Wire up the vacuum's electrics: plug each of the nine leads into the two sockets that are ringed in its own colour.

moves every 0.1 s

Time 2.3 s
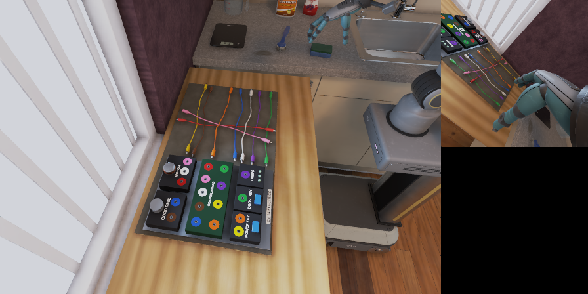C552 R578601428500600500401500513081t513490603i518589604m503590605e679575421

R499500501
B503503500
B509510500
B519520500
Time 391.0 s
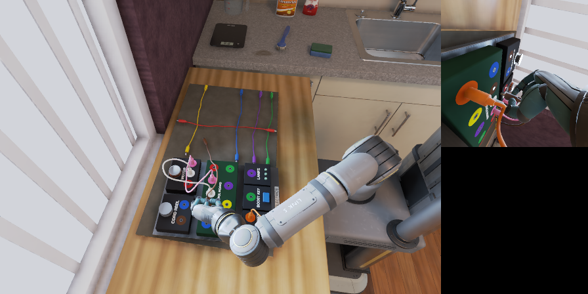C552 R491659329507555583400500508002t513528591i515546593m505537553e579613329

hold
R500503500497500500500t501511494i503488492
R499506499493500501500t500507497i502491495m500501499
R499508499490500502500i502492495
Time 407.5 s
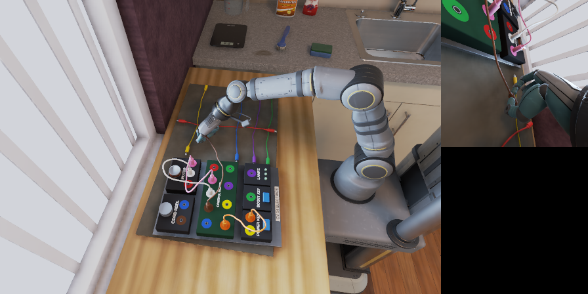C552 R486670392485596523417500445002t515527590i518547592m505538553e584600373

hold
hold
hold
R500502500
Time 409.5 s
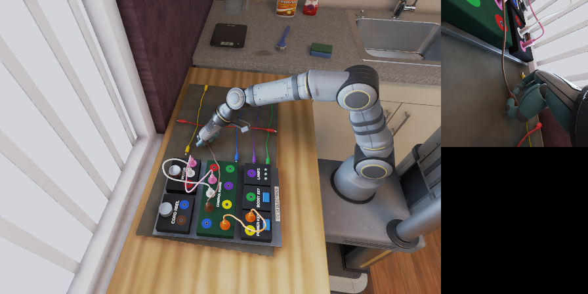C552 R486677392485596523417500445005t515526591i515548592m505538552e582601374

R500500500t500494500i499508500m500500502
Rt499496500m500499505
Rt499499500m500500506
Rm500500505
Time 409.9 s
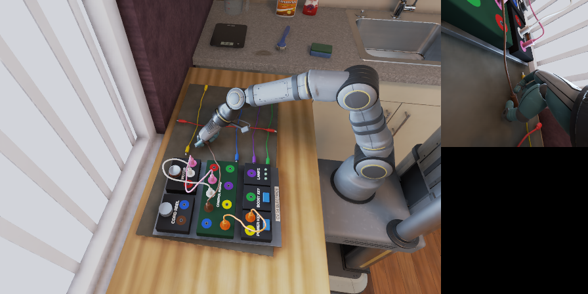C552 R486677391485596523417500445013t515521591i515555592m505537555e582601374

Rt500502500m500500505
Rm500499504
Rm500499503
R500498501
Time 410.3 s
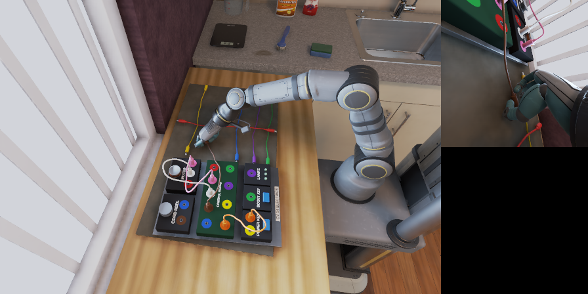C552 R486677391484596523417500445011t515523591i514556592m505537561e582601374

R500496501501500500500m500500501
R500494501503502501500
R500493500506504502500
R500495500510507505500
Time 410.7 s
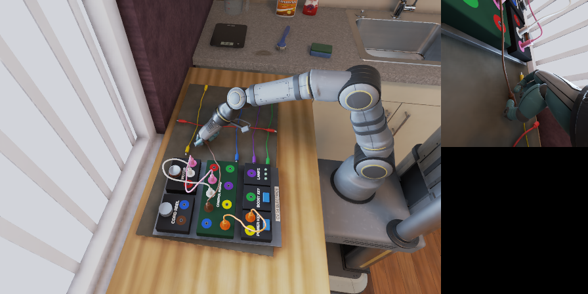C552 R486675392484595526416500446011t515523591i514556592m505536562e583601373

R500496500513510507500
R500497501515512508500
R500497501516512508500
R500498500514510507500
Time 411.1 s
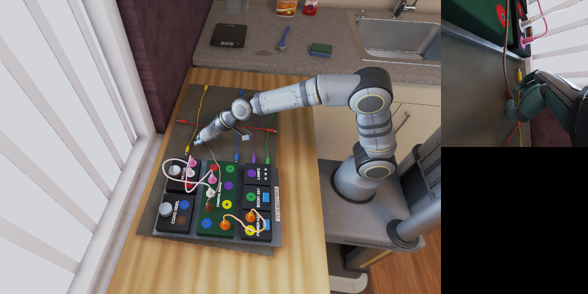C552 R486674393481589542410502457011t515523591i514556592m505537562e586598367

R499497500511508506500
hold
R500499501503502502500
R500500501
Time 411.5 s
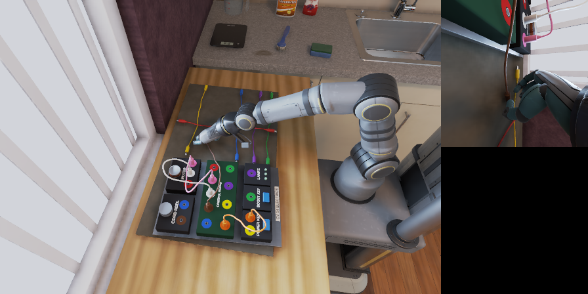C552 R486673393480583552407500464011t515523591i514556592m505537562e586598362

hold
hold
R500502501498499499500
R499503501497498499500
R499505502495498498500
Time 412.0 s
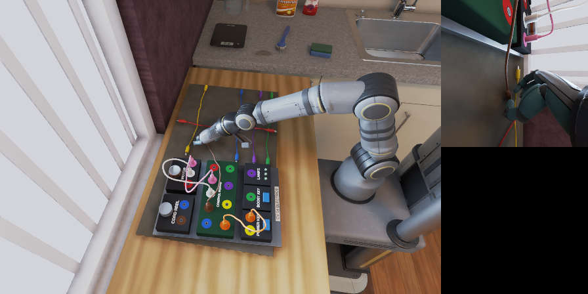C552 R486674393480584551407500463011t515523591i514556592m505537562e586598363

R498506501495497498500
R499506501
R499506501
R499505500
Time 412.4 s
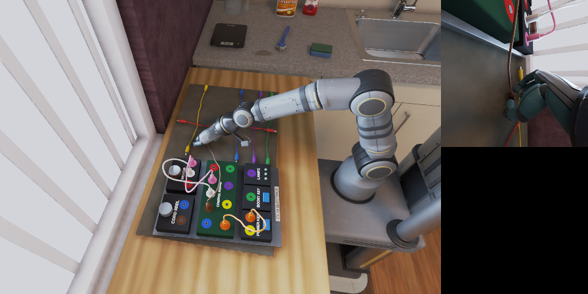C552 R486676393480586547408500460011t515523591i514556592m505537562e585599366

R500504500499500500500
hold
R500501501
hold
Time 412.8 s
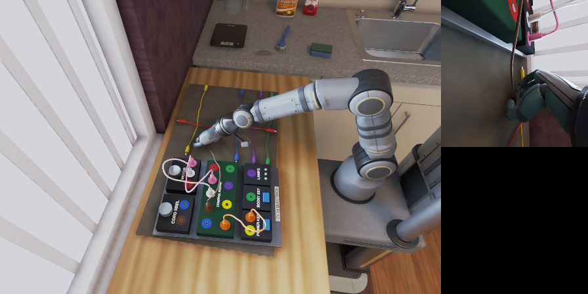C552 R486677393480586546408500460011t515523591i514556592m505537562e585599367

hold
hold
Rt500502500i500496500
Rt500505500i501494500
R500501500
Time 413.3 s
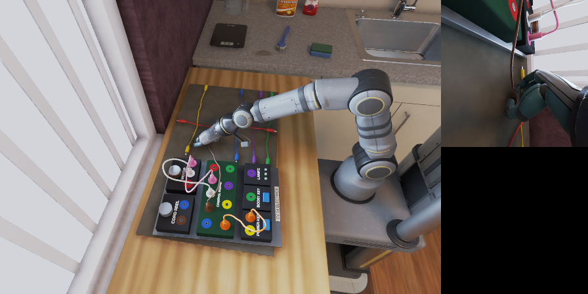C552 R485677393480586546408500460007t515525591i515552592m505537562e585599367

Ri501494500
Ri501494500
hold
Rt500497499i500498498
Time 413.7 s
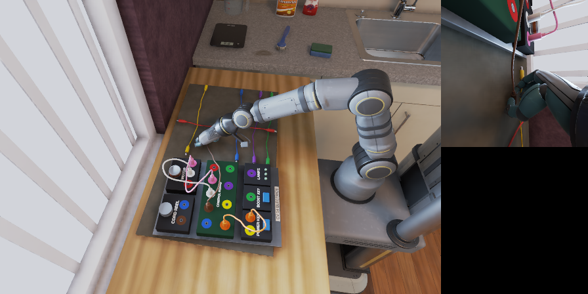C552 R485677393480586546408500460003t514527591i515549593m505537562e585599367

Rt501503497i501494496m500500499
Rt501508495i502491494m500500497
Rt501511495i502491495
Rt500505498i500496498m500500497
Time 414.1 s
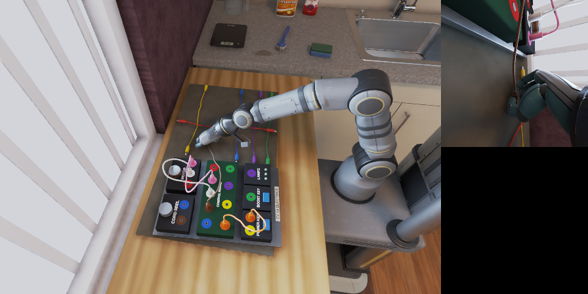C552 R485677393480586546408500460000t515529589i517547591m505537559e585599367

Ri500495499m500500497
R500499501t501504499i500496499
R500496501m500500497
R500493501
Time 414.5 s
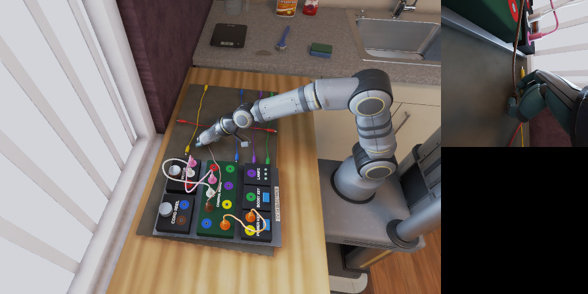C552 R486677393480587546408500460001t515528590i516547592m505537556e585599367

R500487500t501506498i500494497m500500497
R500484501
R500484501
R500488500
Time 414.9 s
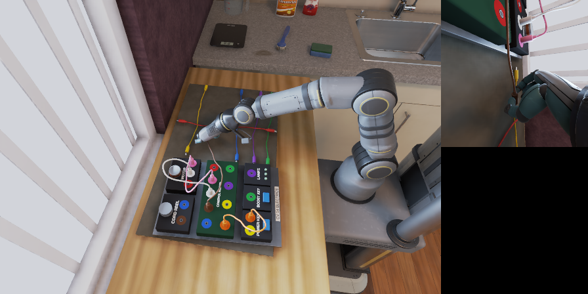C552 R486672393480586546408500460001t515528590i515547592m505537554e587598366

R499492501m500501499
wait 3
R500500500
hold
R500501500
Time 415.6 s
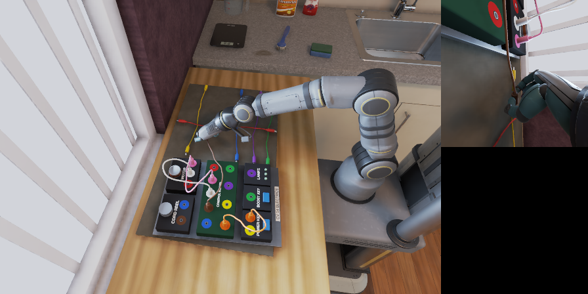C552 R485671393480586546408500460002t515528590i515547592m505538553e587598365

R500503501
R500507501
R500510501
R500512500
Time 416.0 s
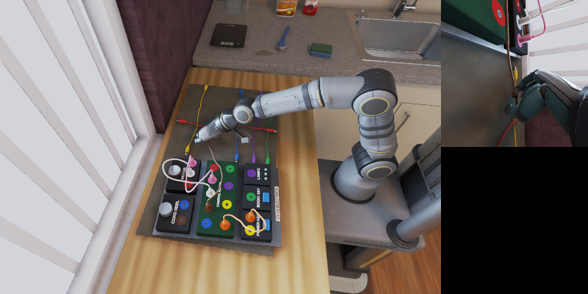C552 R485672393480586546408500460002t515528590i515547592m505538553e587598366

R500513500
R500512500
R500510500
R500506501
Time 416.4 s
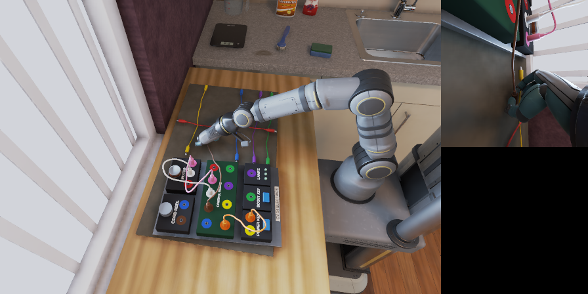C552 R485676393480586546408500460002t515528590i515547592m505538553e585599366

R500503501
hold
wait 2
Rt501504499i501495498
Rt500501500i500498500
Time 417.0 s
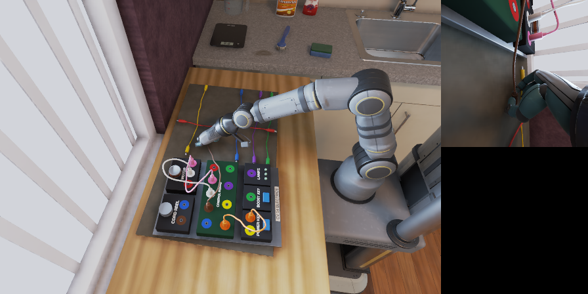C552 R485677393480586546408500460002t515528590i515547592m505538553e585599367

Rt500499500i500501500
Rt500499500
Rt500498500i500502500
Rt500498500i500503500
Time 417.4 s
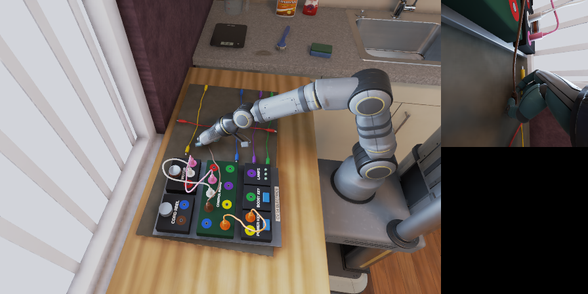C552 R486677393480586546408500460004t515526590i515548591m505538553e585599367

Rt500496499i499505500
Rt500496499i499506500
Rt500499500
Rt500501500i499504500
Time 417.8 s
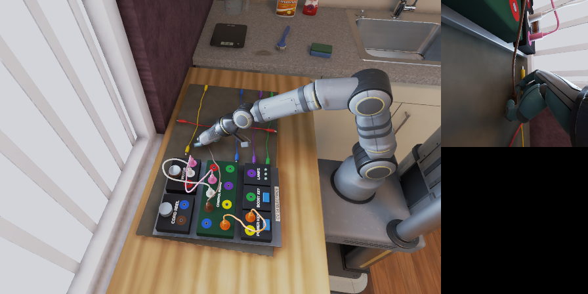C552 R486677393480586546408500460010t515522589i515552591m505538553e585599367

Rt500502500
Ri500501501
Rt500501500i500498501
R500499500
R500498500
Ri500498500
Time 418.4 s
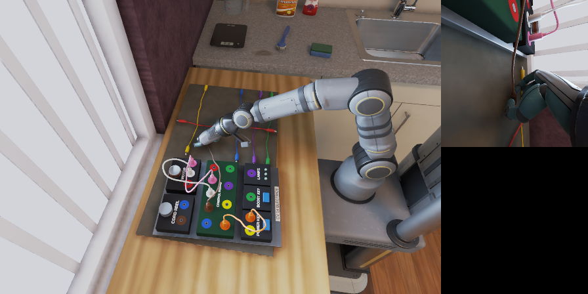C552 R485677393480586546408500460009t515524590i515553592m505538553e585599367

Ri500500499m500500501
R500499500i500502499m500499504
Rt500500501i500502500m500499506
Rm500499506
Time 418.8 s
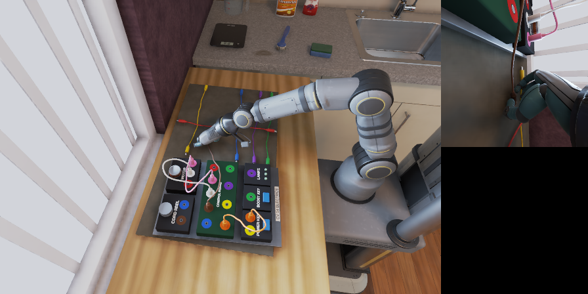C552 R486677393480586546408500460008t515524590i515554591m505537557e585599366

Rm500500505
Rt500505500i500495500m500500504
hold
Ri501495500
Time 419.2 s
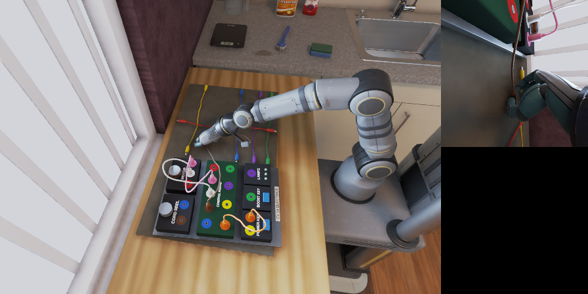C552 R486677393480586546408500460003t515528590i515551592m505536562e585599366

Ri501495500
Rt500499499i500497498
Rt501504497i501493496m500500498
Rt501510494i502490493m500500497
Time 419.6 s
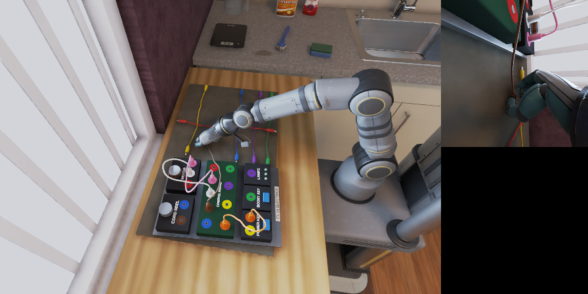C552 R486677393480586546408500460002t515527590i515548591m505536561e585599366

Rt501512494
R500498500t501513494i502489494m500500497
R500495500m500500497
R500490501i502488494
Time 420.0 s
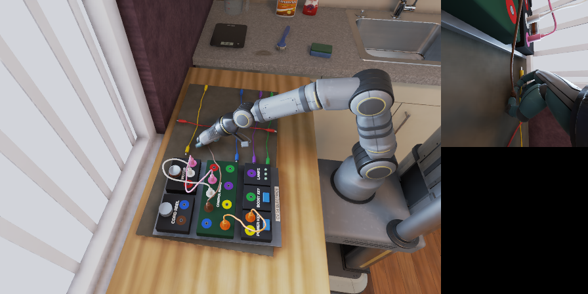C552 R486676392480586546408500460000t514529589i518548591m505536558e585599366

R500485501t502512494m500500497
R500483501t503508497i500491496
R500485500t502504498i501494497m500500497
R500490501
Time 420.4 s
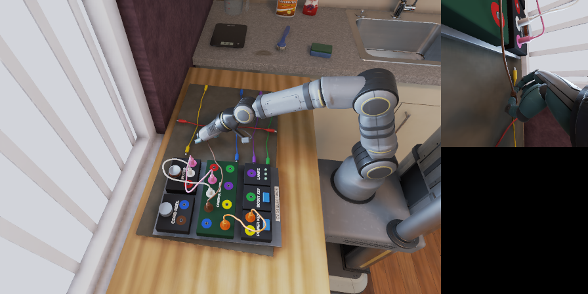C552 R486671393480586546408500460001t514529590i516548592m506536555e587598365

Rt501505498
Rm500501499
hold
hold
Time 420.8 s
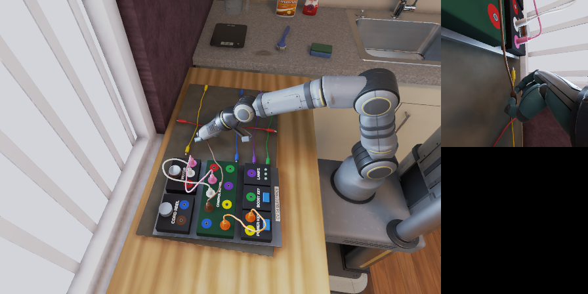C552 R486670393480586546408500460002t515528590i515548592m506537553e588598365

R501489498497503502500
R502478496495506504500
R503463493491511506500
R504454490489514508500
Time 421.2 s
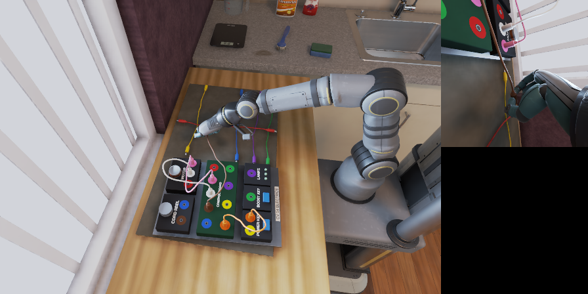C552 R486663391480588542406494468002t515528590i515548592m506537553e591596364

R504449487487516509500
R504448483487516510500
R501451476486516510500
R498455468486517510500
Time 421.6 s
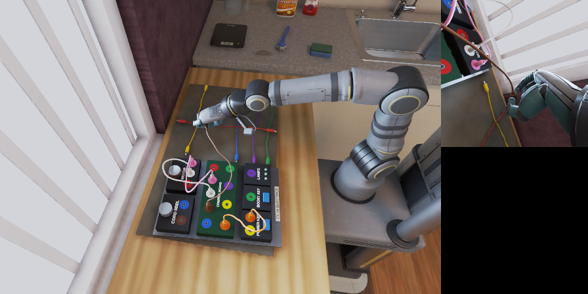C552 R487646384476591533403480487002t515528590i515548592m506537553e599594362

R495460459486517510500
R493464451486517510500
R491467446486517510500
R490470443486517511500t502507497i501493496
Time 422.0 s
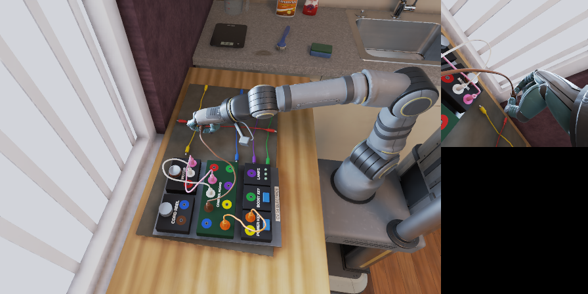C552 R485635368471593524406469509002t515528590i515548592m506537553e602593360

R490475444486518511500t502509496
R490481447486518511500t502510496i502491495e491503479
R492487456486517511500t502511495i502490494
R494492466486517511500t502512494i503489493
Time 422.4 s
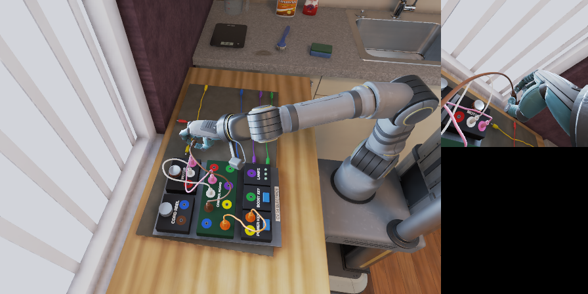C552 R481628351464592516414461533001t515529590i516548592m506537553e599594355

R496496473486517511500t502512494i502488493
R496498476486517510500t501511495i502490494m500501499
R496500476486517510500t501506498i501493497
R496501477486516510500t501505498i501495497
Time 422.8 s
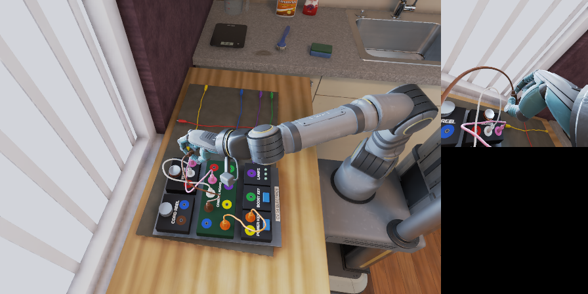C552 R480628342456589509427458555002t515529590i515548592m505538552e597595349

R496502476486516510500
R496503476487516510500
R496503476487517510500
R496504476487517510500
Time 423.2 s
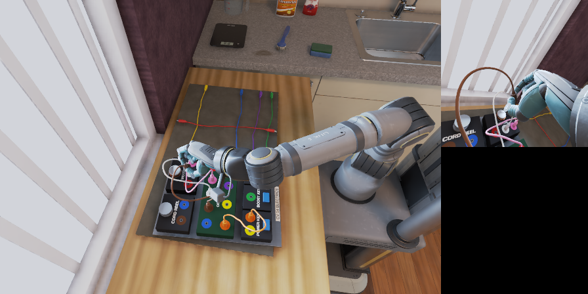C552 R478629334447585505444460573002t516528590i515548592m505538552e593598343

R496504477486517510500
R496506478486517511500
R496507480486517511500
R497509482487516510500
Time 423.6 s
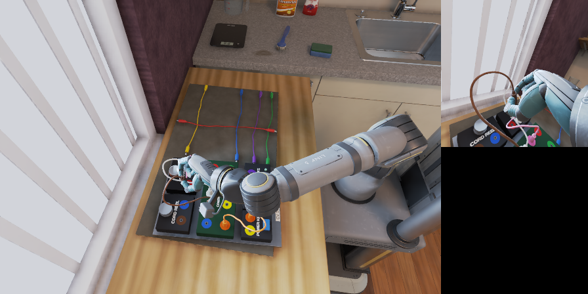C552 R477630327439579504462466586002t516528590i515548592m505538552e589603335

R497511484486516510500
R497514485486516510500
R495522485486517510500
R493532485486517510500
